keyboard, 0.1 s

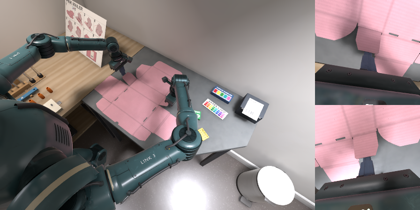R 80 727 431, -8 100 6, 59 0 80, 0. L -215 726 648, 9 99 -5, -58 1 -81, 0. Base. Camera 1594, 0 87 50, 100 0 0

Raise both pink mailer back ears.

R> a6 r4 w5 L> d6 r4 s5
